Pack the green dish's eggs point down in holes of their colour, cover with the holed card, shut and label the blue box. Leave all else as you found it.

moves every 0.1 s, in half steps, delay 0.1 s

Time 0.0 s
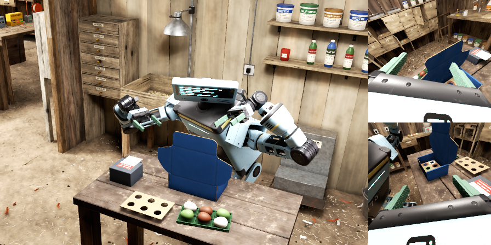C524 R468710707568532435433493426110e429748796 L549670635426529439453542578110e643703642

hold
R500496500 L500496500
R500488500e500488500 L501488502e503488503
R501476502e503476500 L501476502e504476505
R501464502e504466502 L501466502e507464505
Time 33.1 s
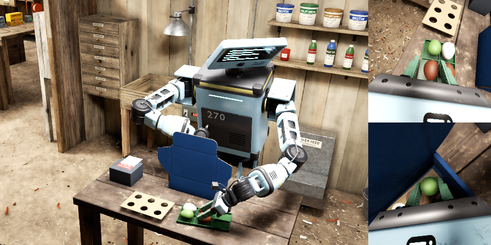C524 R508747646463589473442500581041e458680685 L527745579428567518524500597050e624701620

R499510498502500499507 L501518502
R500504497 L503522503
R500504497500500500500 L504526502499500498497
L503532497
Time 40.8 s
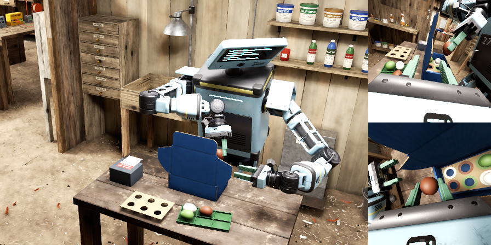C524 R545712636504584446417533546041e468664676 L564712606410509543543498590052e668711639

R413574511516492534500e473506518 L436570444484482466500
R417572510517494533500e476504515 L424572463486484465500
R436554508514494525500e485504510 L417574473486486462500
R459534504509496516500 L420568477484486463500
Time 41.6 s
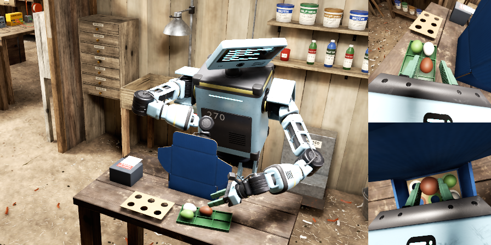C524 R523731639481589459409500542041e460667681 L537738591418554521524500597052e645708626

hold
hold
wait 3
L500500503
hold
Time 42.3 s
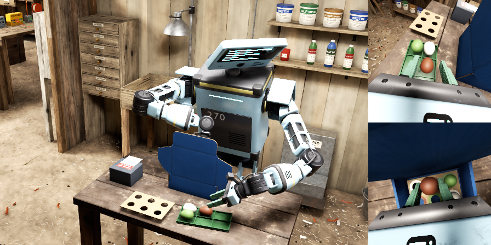C524 R523731639481589459409500542041e460667681 L537738591419554520525500597052e644707626

hold
hold
R500510500 L493510501
R500524500 L484520503500498500500
R498540501 L478532505
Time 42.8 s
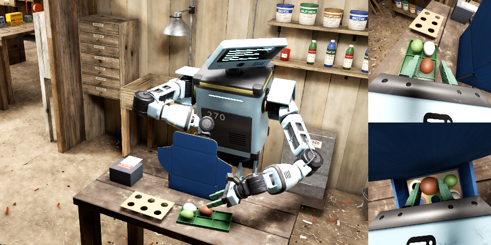C524 R523732639481589459409500542041e460668681 L536740592418554520524500597052e644708626

R498552501 L480538504500498500500
R498556501 L485540505
R500552500e506526498 L494534502
R500540500 L497524500
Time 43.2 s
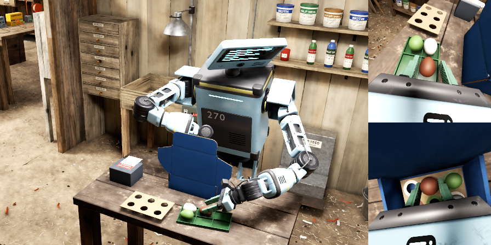C524 R523743639481589459409500542041e461674681 L532748593418554519523500597052e640711627

R500528500 L498516501500500500497
R500516500 L498510501
R500510500500500500507
L500502500500500500497
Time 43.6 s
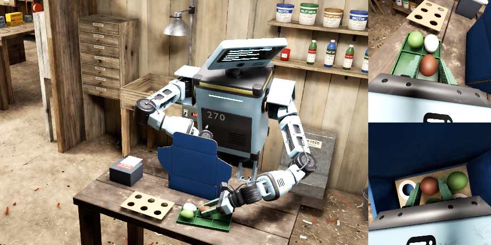C524 R523749639481589459409500542041e462678681 L532751593418554519523500597049e639713628

R500502500
L500500500500500500497
hold
L500498500500500500497
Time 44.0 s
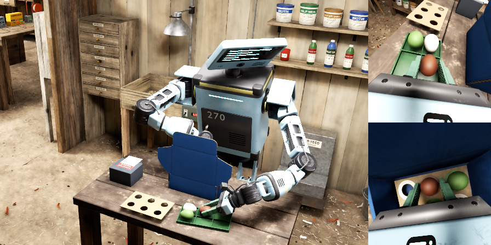C524 R523749639481589459409500542048e462678681 L532751593418554519523500597043e639713628

hold
L500500500500500500497
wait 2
L500500500500500500497
hold
R500498500 L500498500
R500486500 L500490500
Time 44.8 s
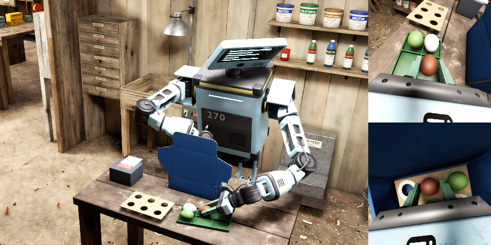C524 R523749639481589459409500542048e462678681 L532751593418554519523500597042e639713628

R500468500 L502476499e506482492
R501446502 L504454499499502498500
R501430504501498502500 L513432502496506498500
R504424526511488501500 L537424510489520496500
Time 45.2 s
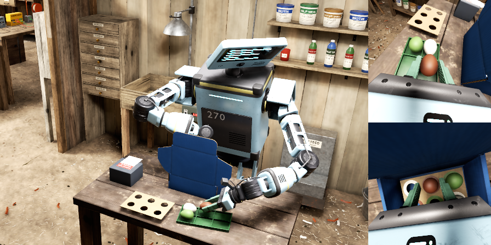C524 R523741639481589459409500542048e461674681 L532744593419555520524501597042e640710626

R507422549521478500500e483440511 L567424514481532493500
R504424570528468502500 L589426519474542491500
R494428579528460502500 L600428522470548489500
R459438556510458499500 L603430522468552488500
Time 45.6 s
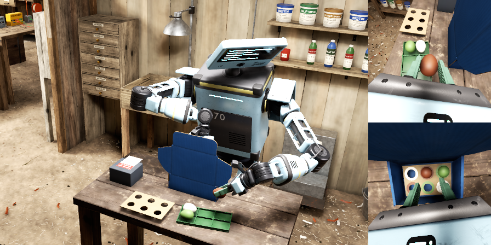C524 R524724650487595470403494524048e458662683 L547728596428563529547514587042e649700624

R421446528488460495500 L602430521468552488500
R400452509477462491500 L599432518470550489500
R396456502472466492500 L595436519471548491500
R397456499471468491500e425510680 L589442521470546489500
